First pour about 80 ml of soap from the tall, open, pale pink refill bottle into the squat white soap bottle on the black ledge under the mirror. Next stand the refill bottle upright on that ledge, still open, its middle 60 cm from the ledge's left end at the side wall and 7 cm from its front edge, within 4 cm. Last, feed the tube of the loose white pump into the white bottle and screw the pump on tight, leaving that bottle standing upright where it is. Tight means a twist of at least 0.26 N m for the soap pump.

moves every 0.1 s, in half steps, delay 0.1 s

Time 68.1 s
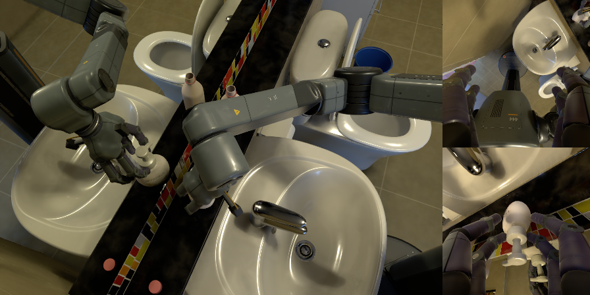C561 R483685325481596522423499437056t522462676i522538676m478529678r478471678e574657374 L576584254500600500462500593151t522588676i522412676m478412676r478588676e654530180

hold
hold
hold
hold
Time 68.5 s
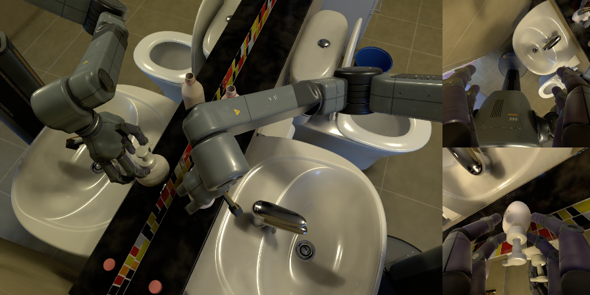C561 R483685325481596522423499437056t522462676i522538676m478529678r478471678e574657374 L576584254500600500463500593151t522588676i522412676m478412676r478588676e654530180

hold
hold
hold
hold
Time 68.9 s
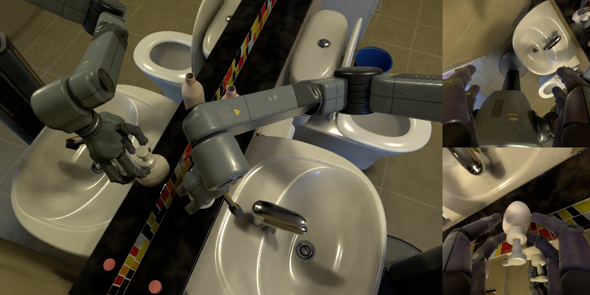C561 R483685325481596522423499437056t522462676i522538676m478529678r478471678e574657374 L576584254500600500463500593151t522588676i522412676m478412676r478588676e654530180

hold
hold
hold
hold
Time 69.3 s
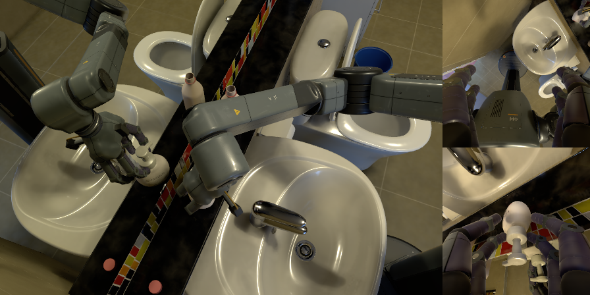C561 R483685325481596522423499437056t522462676i522538676m478529678r478471678e574657374 L576584254500600500463500593151t522588676i522412676m478412676r478588676e654530180

hold
hold
hold
hold
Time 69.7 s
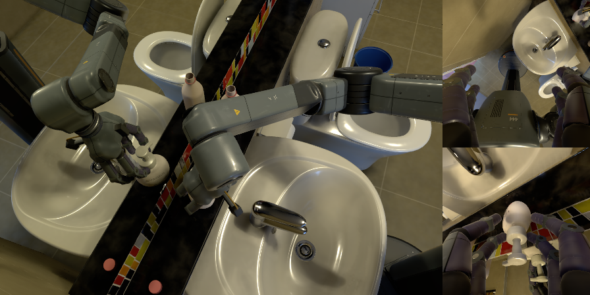C561 R483685325481596522423499437056t522462676i522538676m478529678r478471678e574657374 L576584254500600500463500593151t522588676i522412676m478412676r478588676e654530180

hold
hold
hold
hold
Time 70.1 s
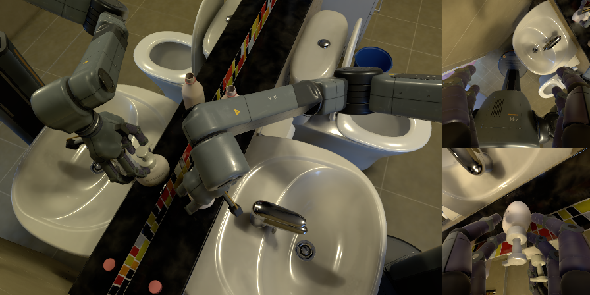C561 R483685325481596522423499437056t522462676i522538676m478529678r478471678e574657374 L576584254500600500463500593151t522588676i522412676m478412676r478588676e654530180

hold
hold
hold
hold
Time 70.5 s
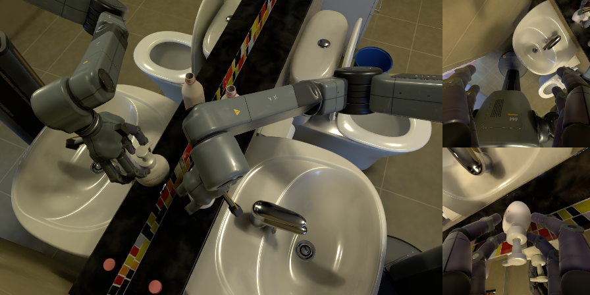C561 R483685325481596522423499437056t522462676i522538676m478529678r478471678e574657374 L576584254500600500463500593151t522588676i522412676m478412676r478588676e654530180

hold
hold
hold
hold
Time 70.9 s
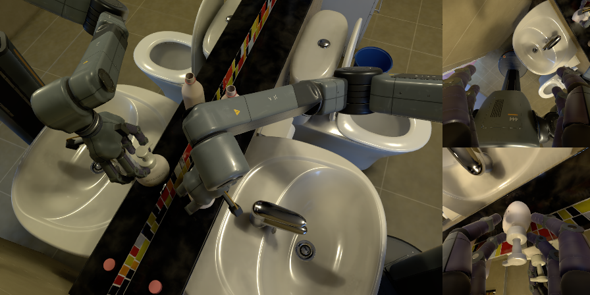C561 R483685325481596522423499437056t522462676i522538676m478529678r478471678e574657374 L576584254500600500463500593151t522588676i522412676m478412676r478588676e654530180

hold
hold
Rm500494499r500505499
Rm500499500r500501500
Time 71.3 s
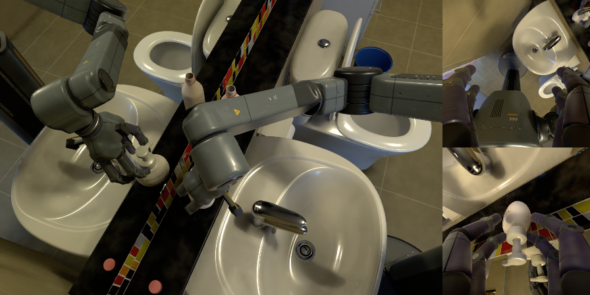C561 R483685325481596522423499437056t522462676i522538676m478529678r478471678e574657374 L576584254500600500463500593151t522588676i522412676m478412676r478588676e654530180

Rt500499500i500501500m500501500r500499500
R500508502498496498500t500497500i500503500m500502500r500497500
R505496505498472498500t500495500i500505500m500503500r500496500
R511484510500442500500t500498500i500502500
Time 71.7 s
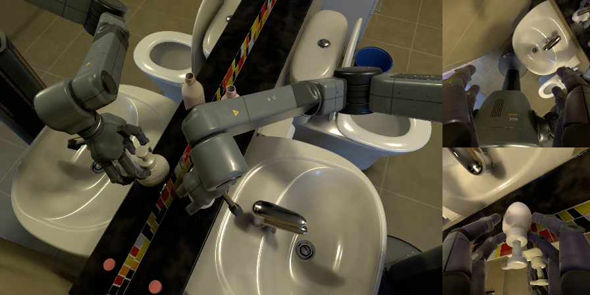C561 R483687326482596521425500434059t522461676i522539676m478532679r478469678e574657375 L576584254500600500463500593151t522588676i522412676m478412676r478588676e654530180

R513482516500418500500t500502500i500498500m500505499r500495499
R513488520498404500500t500504500i500496500m500506498r500494499e548462565
R507494521498404500500m500504498r500496499e547464557
R501498520500408500500r500498499e539468545
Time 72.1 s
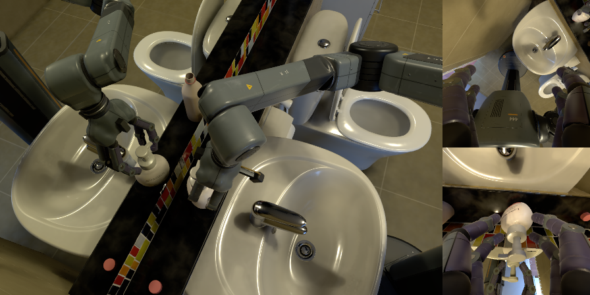C561 R485684329473596506479500402057t522462676i522538676m478537677r478463677e582650387 L576584254500600500463500593151t522588676i522412676m478412676r478588676e654530180

R497500520500412500500m500500499r500500499e531476534
R495500517500420500500m500499499
R495500515500432500500
R497500508500458500500
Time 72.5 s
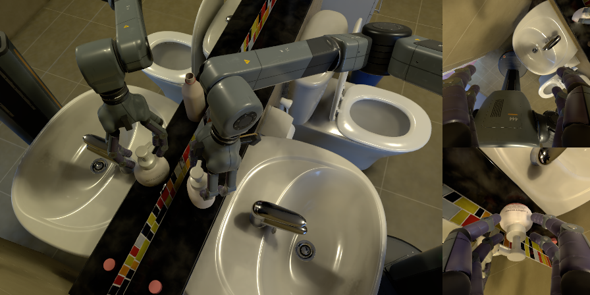C561 R485684332475596489541500409056t522462676i522537676m478537676r478463676e589644395 L576584254500600500462500593151t522588676i522412676m478412676r478588676e654530180

hold
Rr500501500
hold
hold
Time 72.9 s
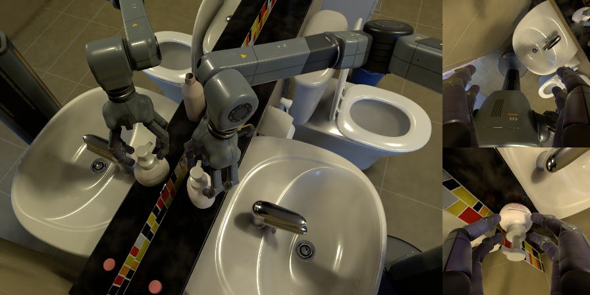C561 R484684333476596486552500414056t522462676i522537676m478537676r478463676e589644395 L576584254500600500463500593151t522588676i522412676m478412676r478588676e654530180

hold
R502500502
hold
hold
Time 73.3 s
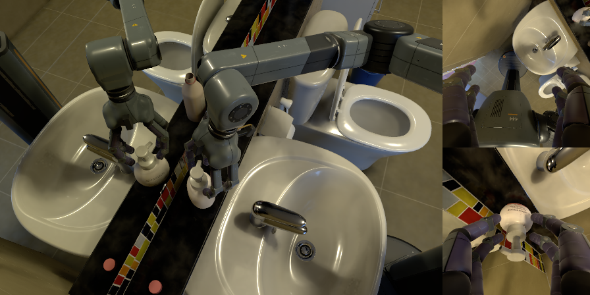C561 R485684333476596486551500414056t522462676i522537676m478537676r478463676e589644395 L576584254500600500463500593151t522588676i522412676m478412676r478588676e654530180

hold
hold
Rm500494502r500507501
Rr500506502
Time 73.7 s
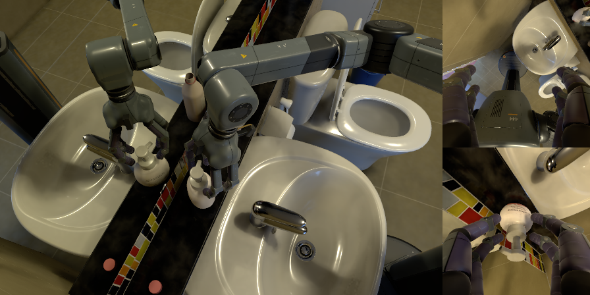C561 R485684333476596486551500414056t522462676i522537676m478537676r478464676e589644395 L576584254500600500463500593151t522588676i522412676m478412676r478588676e654530180

Rm500494502r500506502
Rm500492500r500508500
Rm500491499r500510499
Rm500490499r500511498
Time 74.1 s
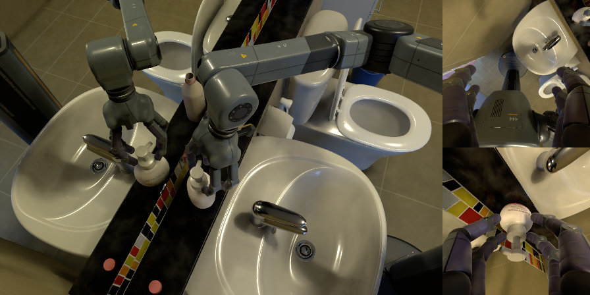C561 R485684333476596486551500414056t522462676i522537676m478530678r478470678e589644395 L576584254500600500463500593151t522588676i522412676m478412676r478588676e654530180

R500500498
Rm500490499
hold
hold
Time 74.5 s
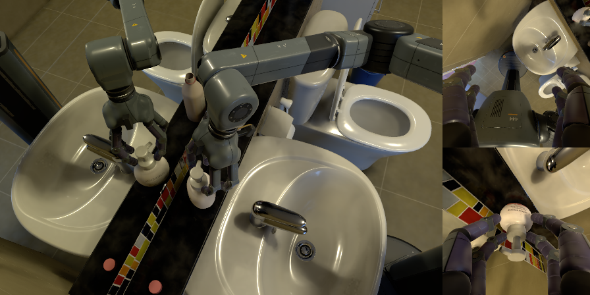C561 R485684333476596486551500414056t522462676i522537676m478529679r478471679e589644395 L576584254500600500463500593151t522588676i522412676m478412676r478588676e654530180

R500514500
R500524500500504500500
R503522496500522498500
R504520490501544496500
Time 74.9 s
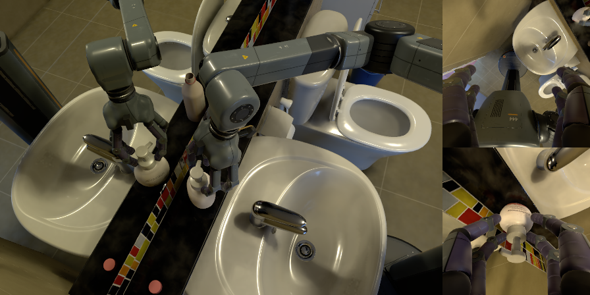C561 R485685333475596486548500413056t522462676i522537676m478529679r478471678e590644395 L577584254500600500463500593151t522588676i522412676m478412676r478588676e654530180

R503520484501566496500e487518484
R501518482501580496500e478526474
R499516480501588496500e468530464
R497514479500590498500e459534453
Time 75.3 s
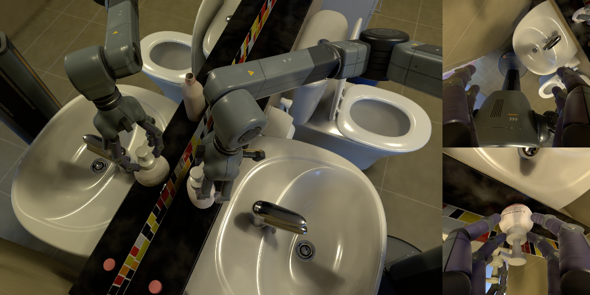C561 R485686330472596499500499400056t522462676i522537676m478529679r478471678e588647393 L576584254500600500463500593151t522588676i522412676m478412676r478588676e654530180

R493512481500592498500e455538442
R489512482501590496500e450538433
R488512486501578496500
R489512490500562498500
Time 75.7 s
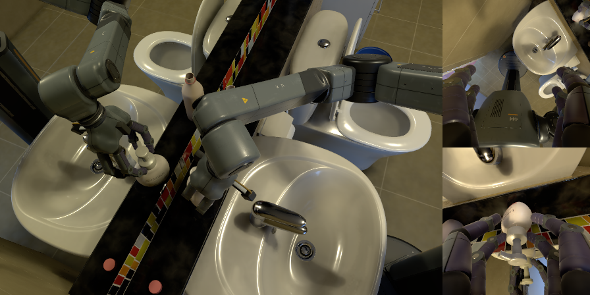C561 R484686326477596517438499421056t522462676i522537676m478529679r478471678e578654381 L577584254500600500463500593151t522588676i522412676m478412676r478588676e654530180

R493510495500536498500
hold
hold
hold
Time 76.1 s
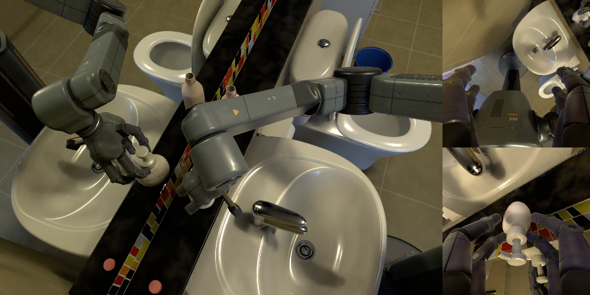C561 R483686325482596522422500437056t522462676i522537676m478529679r478471678e573657374 L576584254500600500463500593151t522588676i522412676m478412676r478588676e654530180

hold
hold
hold
hold
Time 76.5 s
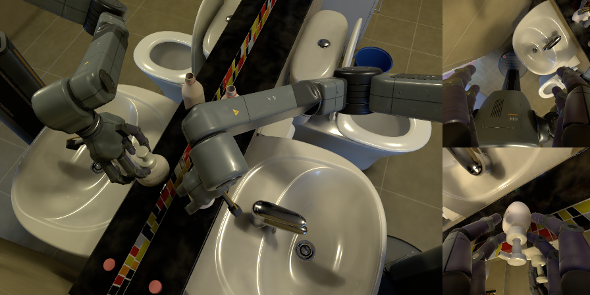C561 R483686325482596522423500437056t522462676i522537676m478529679r478471678e573657374 L576584254500600500462500593151t522588676i522412676m478412676r478588676e654530180

hold
hold
hold
hold
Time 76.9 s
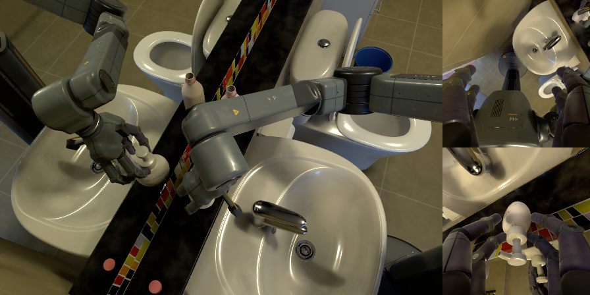C561 R483686325482596522423500437056t522462676i522537676m478529679r478471678e573657374 L576584254500600500462500593151t522588676i522412676m478412676r478588676e654530180

hold
hold
Rm500495499r500505499
Rm500499500r500501500
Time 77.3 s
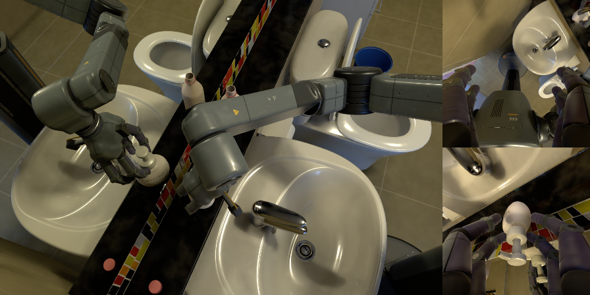C561 R483686325482596522423500437056t522462676i522537676m478529679r478471678e573657374 L576584254500600500463500593151t522588676i522412676m478412676r478588676e654530180

Rt500498500i500502500m500501500r500499500
R500508502500496498500t500497500i500503500m500503500r500497500
R505496505500472500500t500495500i500505500m500504500r500496500
R511484508498442500500t500498500i500502500
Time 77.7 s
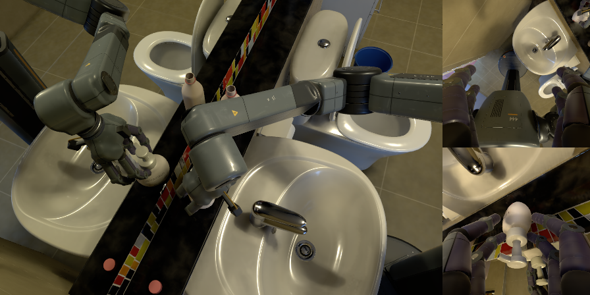C561 R483687326482596521425500434060t522460676i522539676m478532679r478469678e574657375 L576584254500600500463500593151t522588676i522412676m478412676r478588676e654530180

R513482516498418500500t500502500i500499500m500503499r500497499
R513488520500404500500t500504500i500496500m500506498r500493499e550462567
R507494521500402500500t500504500m500505498r500495499e547464557
R501500520498408500500m500503499r500498499e541468545
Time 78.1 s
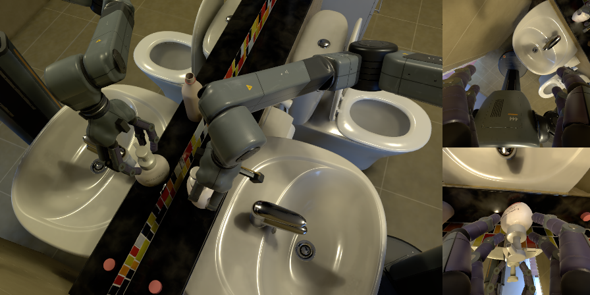C561 R485684328473596506479500402058t522461676i522539676m478537678r478463677e582650387 L576584254500600500463500593151t522588676i522412676m478412676r478588676e654530180

R497500520500414500500m500500499e531474534
R495500517500420500500m500499499r500501499e521482522
R495500515500430500500m500499499e509488510
R496500510500458500500
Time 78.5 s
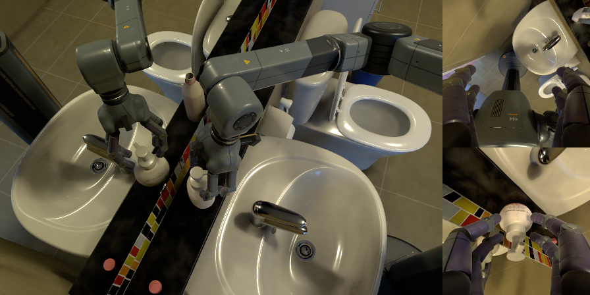C561 R485684332475596489541500409055t522463676i522537676m478537676r478463676e589644395 L576584254500600500462500593151t522588676i522412676m478412676r478588676e654530180

hold
hold
hold
hold
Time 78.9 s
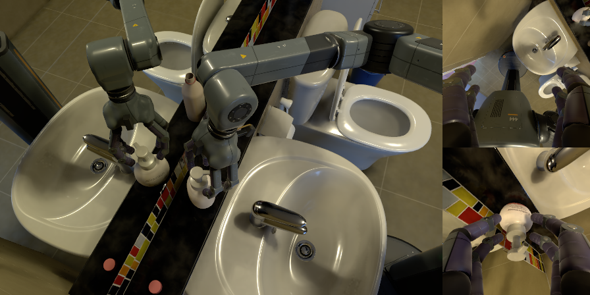C561 R484684333476596486552500414055t522463676i522537676m478537676r478463676e589644395 L576584254500600500463500593151t522588676i522412676m478412676r478588676e654530180

hold
R502500500
hold
hold
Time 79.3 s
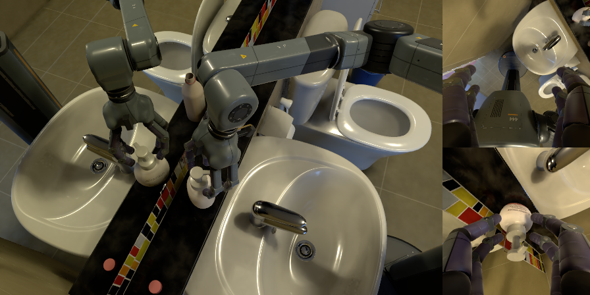C561 R485684333476596486551500414055t522463676i522537676m478537676r478463676e589644395 L576584254500600500463500593151t522588676i522412676m478412676r478588676e654530180

Rm500492500r500508500
Rm500494502r500506502
Rm500494502r500506502
Rm500493501r500507501
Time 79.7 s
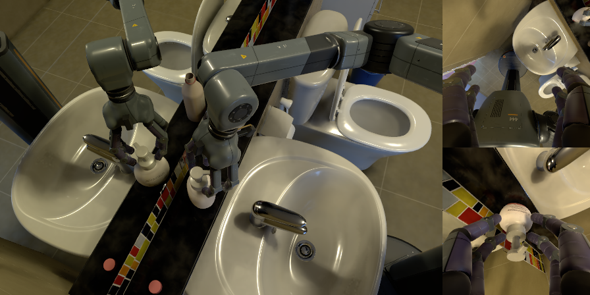C561 R485684333476596486551500414055t522463676i522537676m478532677r478468677e589644395 L576584254500600500463500593151t522588676i522412676m478412676r478588676e654530180

Rm500491500r500508500
Rm500491500r500509500
Rm500490499r500510499
Rm500490498
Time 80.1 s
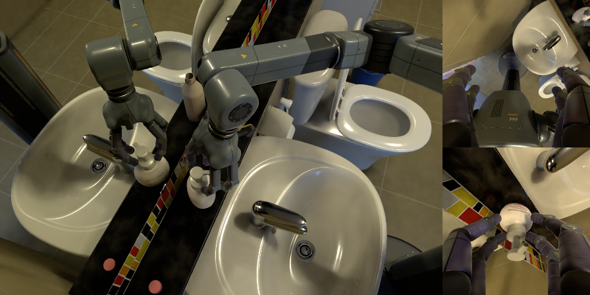C561 R485684333476596486551500414055t522463676i522537676m478529679r478470679e589644395 L576584254500600500463500593151t522588676i522412676m478412676r478588676e654530180

hold
hold
R500514500
R500524500500504498500
